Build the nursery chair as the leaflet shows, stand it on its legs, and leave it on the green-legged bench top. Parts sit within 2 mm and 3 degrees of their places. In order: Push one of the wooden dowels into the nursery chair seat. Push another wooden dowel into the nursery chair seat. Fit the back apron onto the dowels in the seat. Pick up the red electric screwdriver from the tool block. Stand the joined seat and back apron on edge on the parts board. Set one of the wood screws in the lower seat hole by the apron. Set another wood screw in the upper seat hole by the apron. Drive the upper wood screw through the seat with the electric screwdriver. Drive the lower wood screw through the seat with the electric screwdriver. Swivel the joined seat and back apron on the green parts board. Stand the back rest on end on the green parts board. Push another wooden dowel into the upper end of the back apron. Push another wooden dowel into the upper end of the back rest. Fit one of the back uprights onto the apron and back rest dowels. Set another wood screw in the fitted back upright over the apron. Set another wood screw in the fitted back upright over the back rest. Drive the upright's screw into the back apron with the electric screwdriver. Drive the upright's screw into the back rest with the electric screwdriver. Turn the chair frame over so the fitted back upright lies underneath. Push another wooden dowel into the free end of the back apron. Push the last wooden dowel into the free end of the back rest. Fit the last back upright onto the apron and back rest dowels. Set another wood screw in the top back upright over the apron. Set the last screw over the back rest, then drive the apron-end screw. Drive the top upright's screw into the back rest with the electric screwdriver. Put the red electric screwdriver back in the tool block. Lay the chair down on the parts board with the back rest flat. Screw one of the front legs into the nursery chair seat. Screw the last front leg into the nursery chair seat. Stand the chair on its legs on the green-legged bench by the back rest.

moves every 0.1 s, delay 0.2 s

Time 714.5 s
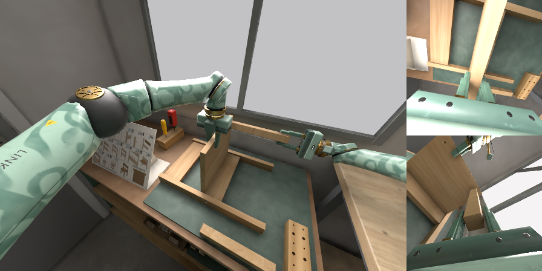C536 R578588365411501545516407534056e617553277 L508586352500600500589500454020e452528307 E503536

hold
hold
R500499499521500489500
R500500499542500478500
R500500499552500473500e500506498
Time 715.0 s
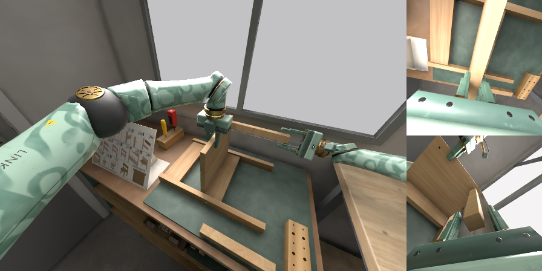C536 R578588365411500545518408536060e617553278 L508586352500600500589500454020e452528307 E503536

R500499499553500473500
R500499499553500472500
R500500499552501472500
R500500499552501473500
R500500499552500473500
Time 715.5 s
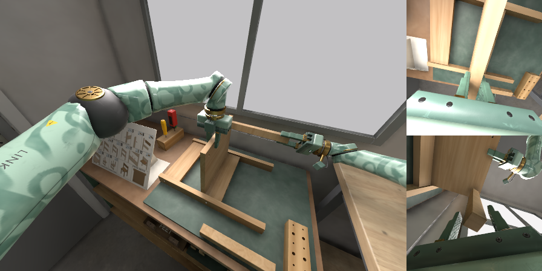C536 R578589365410501544473420447060e617556276 L508586352500600500589500454020e452529307 E503536

R500500499552500472500
R500499499552501472500e503502496
R500499499552501473500
R500499499552500472500
R500500499553500472500
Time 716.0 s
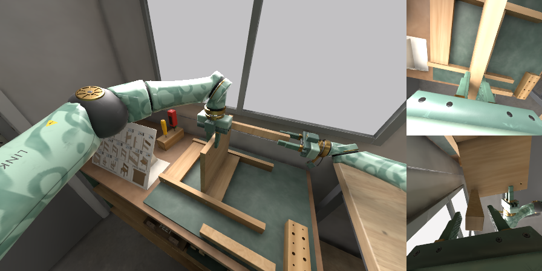C536 R578588365411502545456513411060e618559274 L508586352500600500589500454020e452529307 E503536

R501500499553500472500
R500500499552500473500
R500499499552500473500
R500499499552500473500
R500499499553501472500e501506498
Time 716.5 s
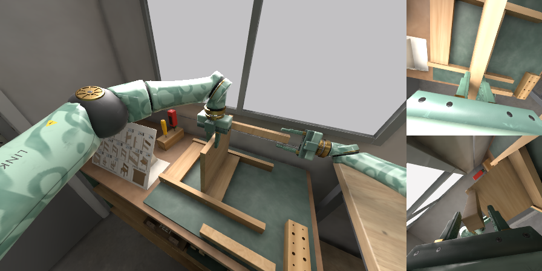C536 R578589365411502545485593467060e619563272 L508586352500600500589500454020e452529307 E503536

R500499499553501473500
R500499499552500473500
R500500499552500472500
R500500499549500474460
R500500499532500484460
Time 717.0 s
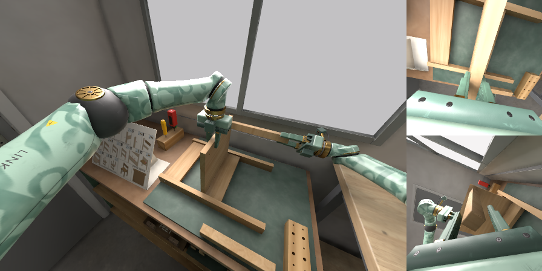C536 R578588365411501546531576557060e618567271 L508586352500600500589500454020e452529307 E503536

R500499500512500494460
R500499500502500499490
R500500500496500502490
R500499500478500511490e502494500
R500499500459500521500
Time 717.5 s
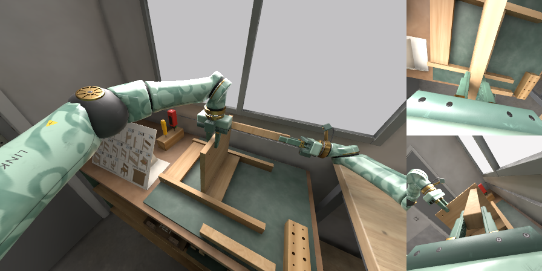C536 R578588365411500546541543580032e618569271 L508586352500600500589500454020e452529307 E503536

R500499500450500526500
R500500500448500527500
R500500500447500527500
R500500500447500527500e501490503
R500500500447500527500
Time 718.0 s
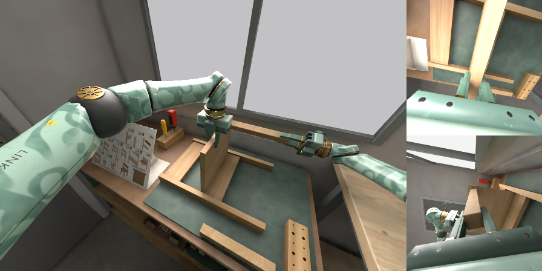C536 R578588365411501546513596524032e619566271 L508586352500600500589500454020e452529307 E503536

R500501500447500527500
R500501500447500527500
R500501500447500527500
R500502500447500527500
R500502500447500527500e499492506
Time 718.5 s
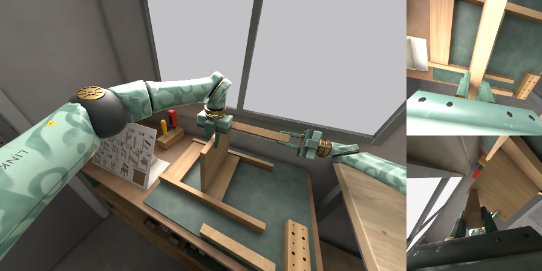C536 R578588365411501545468570436032e619562273 L508586352500600500589500454020e452529307 E503536

R500502500447499527500
R500502500447499527500
R499502499447500527500
R499502499447500528500
R499502499448499528500
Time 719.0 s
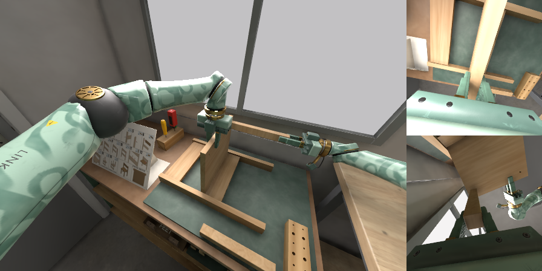C536 R578588365411501545457470415032e618558275 L508586352500600500589500454020e452529307 E503536

R499501499448499528500e496492505
R499501498447499528500
R499500498447499528500
R499500498448500528500
R499500498451500527528
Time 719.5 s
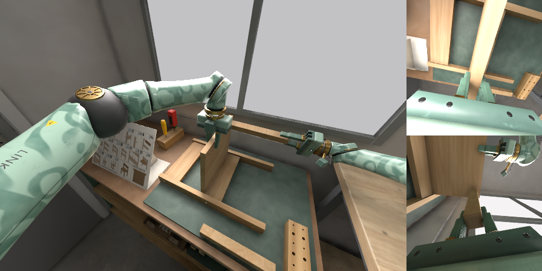C536 R578588365411501545490402483032e617555277 L508586352500600500589500454020e452529307 E503536

R499499498469500517500
R499499498488500507500
R500499499
hold
hold
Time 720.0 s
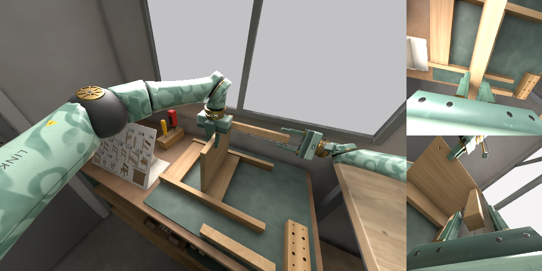C536 R578588365411500545519410538060e617553278 L508586352500600500589500454020e452529307 E503536

hold
R500500499521500489500
R500500499542500478500
R500500499552500473500
R500499499553501472500
R500499499553501472500e502503497
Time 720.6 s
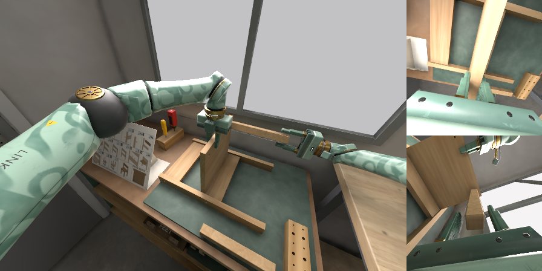C536 R578589365410500544500400501060e617554277 L508586352500600500589500454020e452529307 E503536

R500499499552500472500
R500499499552500472500
R500500499552500473500
R501500499552500473500
R500500499552501473500
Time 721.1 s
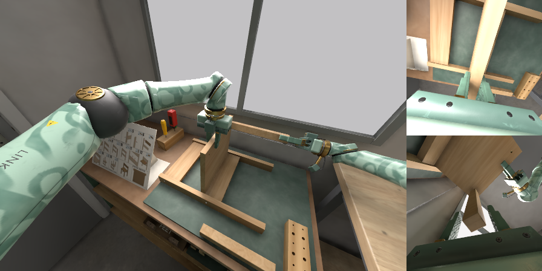C536 R578589365410501544461452422060e618557275 L508586352500600500589500454020e452529307 E503536

R500499499552501472500
R500500499552500472500
R500500499553500472500e501504498
R500500500553500473500
R500499499552500473500
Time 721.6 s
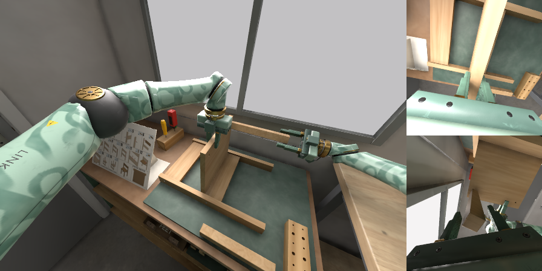C536 R578589365411502545463553424060e619561273 L508586352500600500589500454020e452529307 E503536

R500500499552501472500
R500499499553501472500
R500499499552500473500
R500499499552500473500
R500500499552500473500
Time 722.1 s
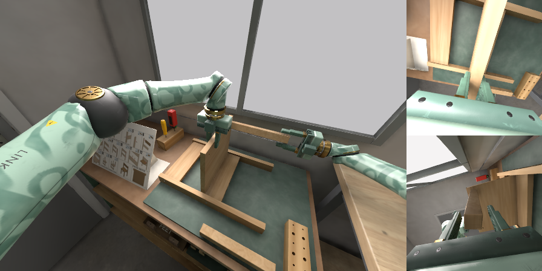C536 R578588365411502546505600505060e619564271 L508586352500600500589500454020e452529307 E503536

R500499499553500473500
R500499499549500474460e499504500
R500499499531500483460
R500499499512500494460
R500500500502500499490
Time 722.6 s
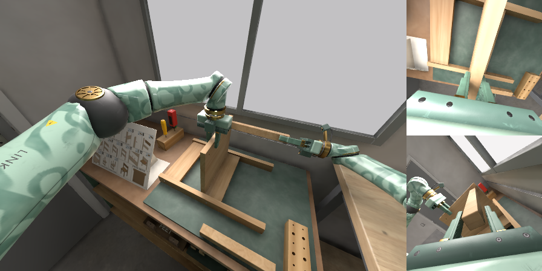C536 R578588365411501546541547578035e618568271 L508586352500600500589500454020e452529307 E503536

R500500500497501502490
R500500500479501511490
R500499500459500521500
R500500500449500526500
R500500500448501527500
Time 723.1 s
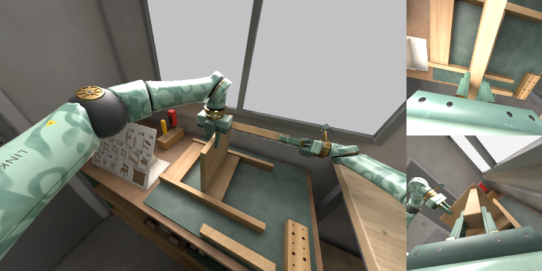C536 R578588365411501545536562570032e618568271 L508586352500600500589500454020e452529307 E503536

R501500500448501527500
R501500500447500527500e501491503
R501500500447500527500
R500501500447500527500
R500501500447500527500
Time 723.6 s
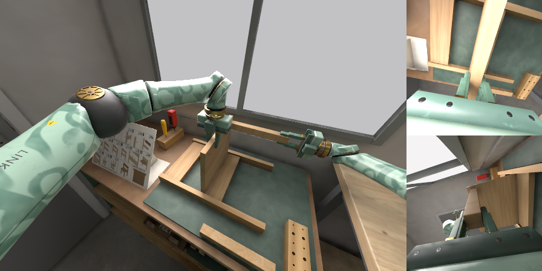C536 R578588365411501545494599486032e619564272 L508586352500600500589500454020e452529307 E503536

R500501500447500527500
R500501500447500527500e500490505
R500502500448499527500
R500502500448499527500
R500501499447499527500
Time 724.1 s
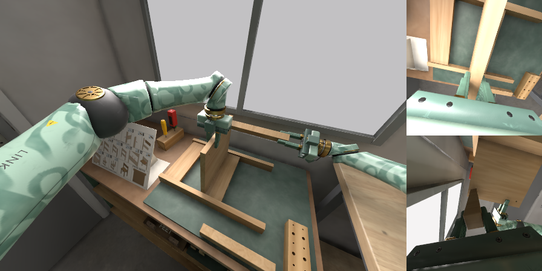C536 R578588365411501545458533416032e619560273 L508586352500600500589500454020e452529307 E503536

R500501499447499527500
R500501499448499527500
R499501498448499527500
R499501498447499528500e497492505
R499501498447499528500
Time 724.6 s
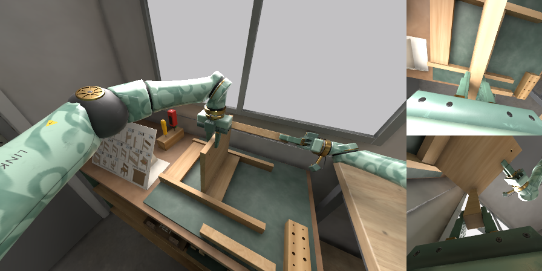C536 R578588365411501545466434433032e618557275 L508586352500600500589500454020e452529307 E503536

R499500498448499528500
R499500498448499528500
R499500498452499526528
R499499498469500517500
R500499498488500507500
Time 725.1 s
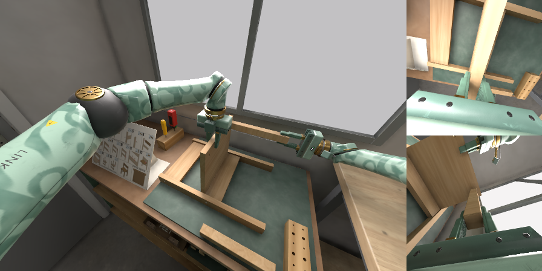C536 R578589365411501545509402520032e617554277 L508586352500600500589500454020e452529307 E503536

R500499499
hold
hold
hold
R500499499519500490500
R500499499538500480500
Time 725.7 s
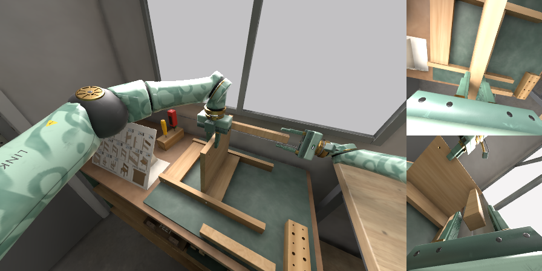C536 R578589365411500545519409538060e617553278 L508586352500600500589500454020e452529307 E503536

R500500499548500475500
R500500499549500475500
R500500499548501475500e501503498
R500499499548501475500
R500498499548500474500
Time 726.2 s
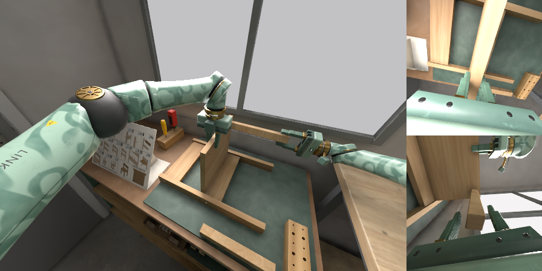C536 R578589365410500544489403477060e617556276 L508586352500600500589500454020e452529307 E503536

R501500499548500474500
R501500499548501475500
R500500499548501475500
R500500499547500475500
R500500499547500475500
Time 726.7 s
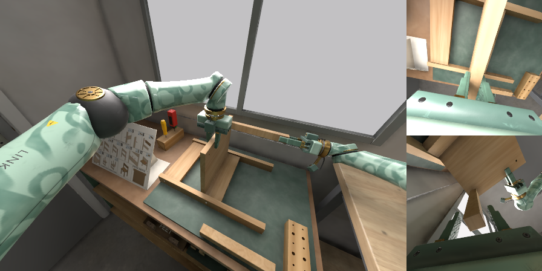C536 R578589365410501545458467416060e618558275 L508586352500600500589500454020e452529307 E503536

R500499499548500475500
R500499499548500475500
R500499499548500475500e501503497
R500500499545501476500
R500499500529501485500
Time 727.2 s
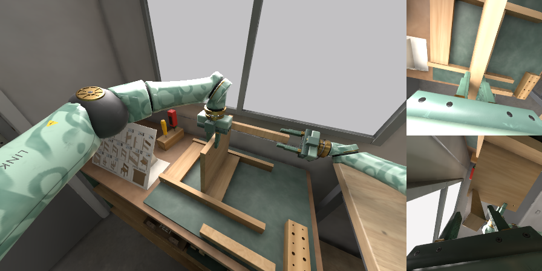C536 R578589365411502545465560428060e618562273 L508586352500600500589500454020e452529307 E503536

R500499500511500494500
hold
R500499499500500500460
R500500499500500500460
R500500499500500500460
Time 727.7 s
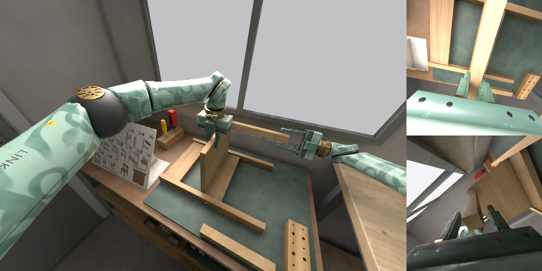C536 R578589365411502545482591461060e619563272 L508586352500600500589500454020e452529307 E503536

R500501499500500500490
R500501499498500501490
R500501499488500505490
R500501499479500511500
R500501499474500513500
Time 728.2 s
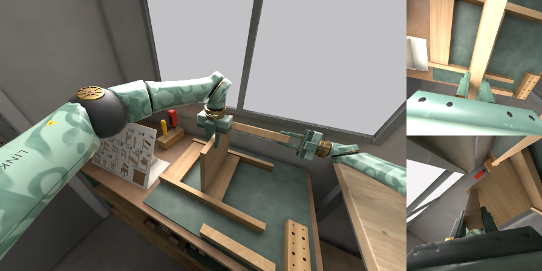C536 R578588365411501546481590461032e619563272 L508586352500600500589500454020e452529307 E503536

R500500499472500514500
R500501499472500514500
R500501499472499514500
R500501499473499514500
R500500499474500513500
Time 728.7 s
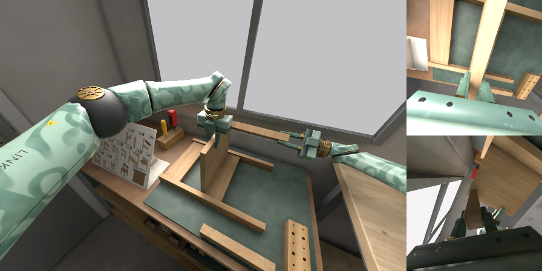C536 R578588365411501545464559428032e619561273 L508586352500600500589500454020e452529307 E503536

R500500499483500509500
R500501499
hold
hold
R500501499488500506500
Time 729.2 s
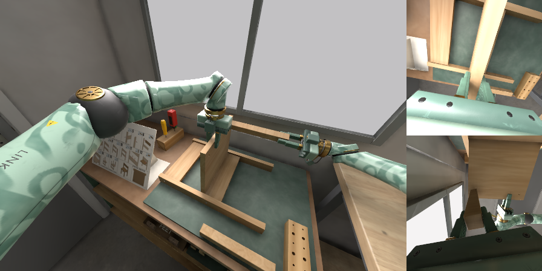C536 R578588365411501545457526414032e619560274 L508586352500600500589500454020e452529307 E503536

R500501499478500512500e499494503
R500501499473499514500
R500501499473499514500
R500500499479499511467
hold
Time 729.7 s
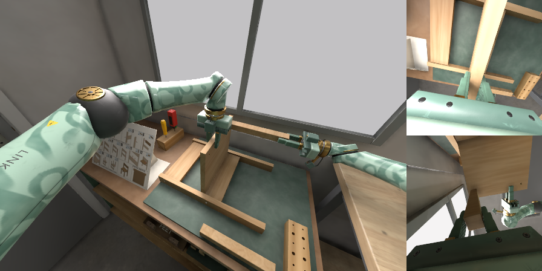C536 R578589365411501545455499411034e618559274 L508586352500600500589500454020e452529307 E503536

hold
hold
hold
R500499499490500505500
R500499499487500507500
R500499499485500508500
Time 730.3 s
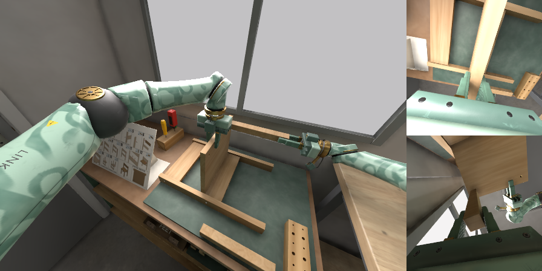C536 R578589365411501545455489411036e618559275 L508586352500600500589500454020e452529307 E503536

R500499499485499508500
R500500499487499507500
hold
hold
hold
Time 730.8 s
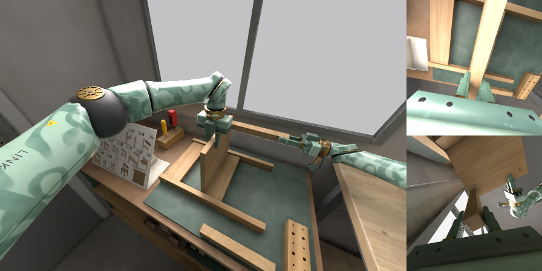C536 R578589365411501545456475414040e618558275 L508586352500600500589500454020e452529307 E503536

R500499499494500503500
hold
R500499499494500503500
hold
R500499499494499503500
R500499499494499503500
hold
R500499499494500503500
R500499499493500503500
hold
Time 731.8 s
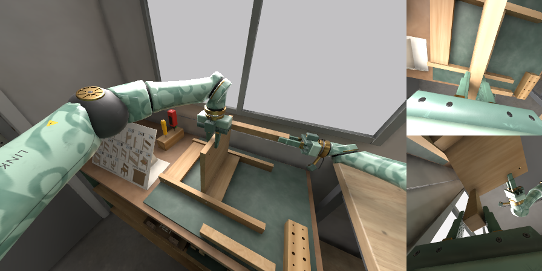C536 R578589365411501545457472414040e618558275 L508586352500600500589500454020e452529307 E503536

hold
R500499499494499503500
hold
R500499499493500503500
hold
hold
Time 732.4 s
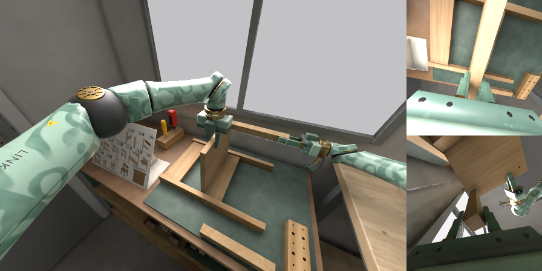C536 R578589365411501545457471415040e618558275 L508586352500600500589500454020e452529307 E503536

R500498499494499503500
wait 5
R500498499494500503500
hold
hold
hold
hold
R500498499494500503500
hold
hold
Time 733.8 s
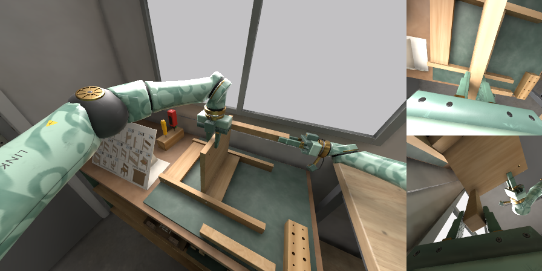C536 R578589365411501545457468415040e618558275 L508586352500600500589500454020e451529307 E503536

hold
hold
R500498499494499503500
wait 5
R500498499495500503500
hold
R500498499495500503500
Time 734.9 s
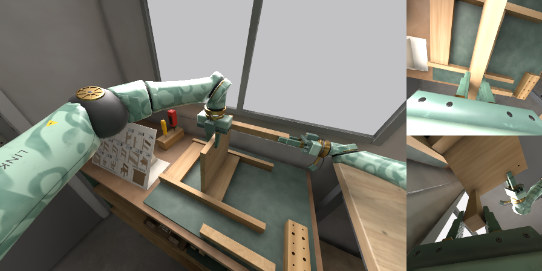C536 R578589365411502545457466416040e618558275 L508586352500600500589500455020e452529307 E503536

hold
hold
R500498499495500503500
hold
R499498499495500503500
hold
R499498499495500503500
hold
R499498499495499503500
hold
R499498499495500503500
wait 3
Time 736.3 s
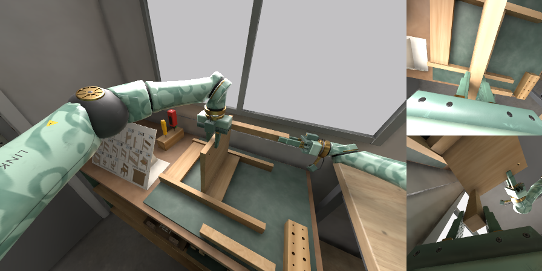C536 R578589365411502545458464417041e618558275 L508586352500600500589500455020e451529307 E503536

R499498499495500503500
hold
R499498499495499503500
hold
hold
R499498499495500503500
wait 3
R499498499495500503500
hold
hold
R499498499495499503500
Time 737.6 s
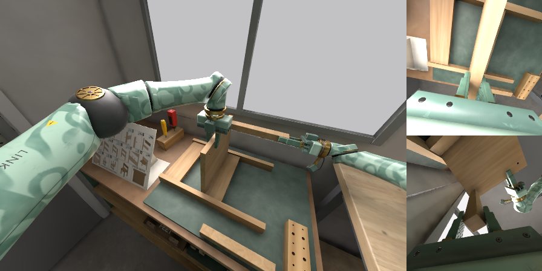C536 R578589365411502545458462417041e618558275 L508586352500600500589500455020e451529307 E503536

hold
hold
hold
R499498499495500503500
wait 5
R499497499495499503521
hold
hold
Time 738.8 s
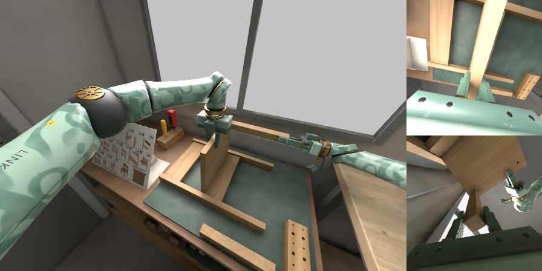C536 R578589365411502545458461418041e618558275 L508586352500600500589500455020e451529307 E503536

hold
hold
hold
R509500495 L500499499500501500524
R519500490 L500497499
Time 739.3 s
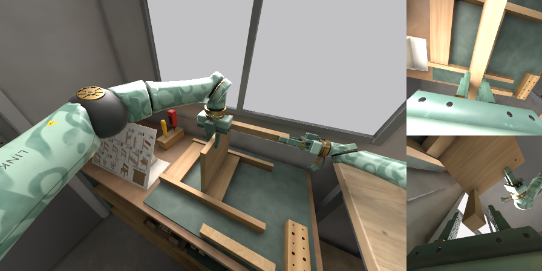C536 R578589365410501544460456419062e618558275 L508586352500600500589500454020e452529307 E503536

R526499486 L500484499
R527499485 L500470499
R526499485 L499462499
R522499487 L499465499
R513499492 L500478499
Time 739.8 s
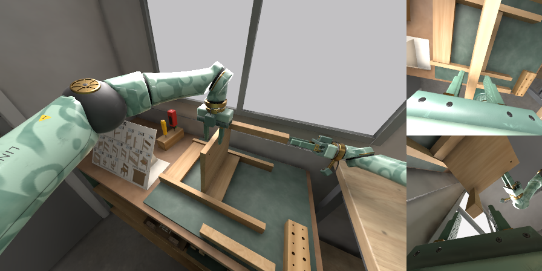C536 R589589360410501544460456420062e620557272 L508578352500600500589500454044e452525306 E503536

L500492499
hold
hold
hold
hold
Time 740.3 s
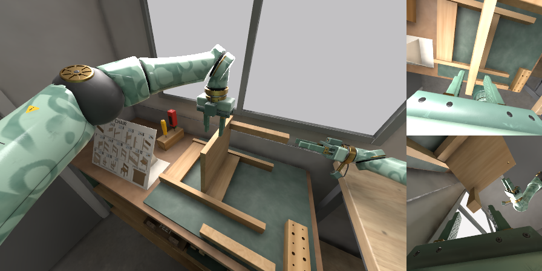C536 R594589357410501544460456420062e622558270 L508570352500600500589500454044e454520304 E503536

hold
R499499500
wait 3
R500497499 L500497499
R500491499501500499500e501495496 L500491499e503493498
R500483499e499492495 L500483499e505485495
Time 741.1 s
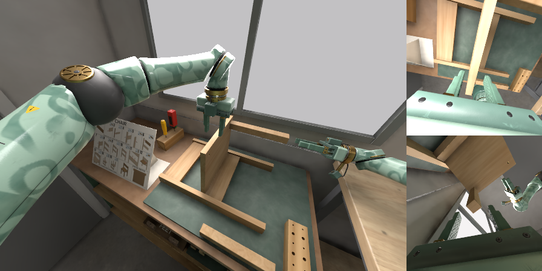C536 R593589357410501544460456419062e622558270 L508570352500600500589500454044e454520305 E503536

R500477498e498488495 L499477498e506478493
R500475498e497486496 L499475498e506478492
R499478499e496485498 L500478499e507480493
R499480500e495485499 L500480500e507481494
R500482500e494486500 L500482500e506482494
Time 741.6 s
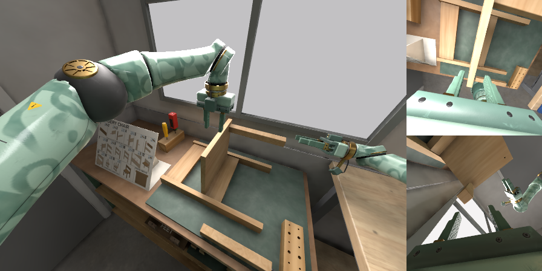C536 R594585360410502544460458419062e622560271 L508567354500600500589500454044e456519305 E503536

R500482499e494486500 L500482499e505483495
R499482499e494485500 L500481499e506483495
R500481500e494485501 L500481500e506483495
R500481499e494485501 L500482500e506483495
R500481499e493484501 L500482500e506483495
